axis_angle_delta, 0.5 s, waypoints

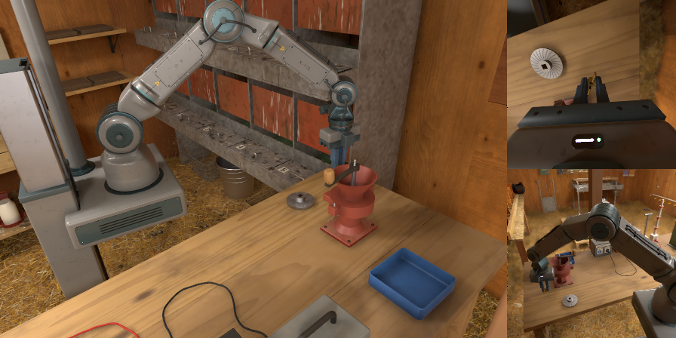R 611 -222 102, 0 0 -100, 100 1 0, 14. Base. Camera -3 -961 638, 36 79 -50, 89 -45 -6

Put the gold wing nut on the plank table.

position: 0.1 0.3 -7.6; rotation: 0.01 0.01 -1.00 35.2; gripper: 0.0
base: 0.0 0.0 0.0
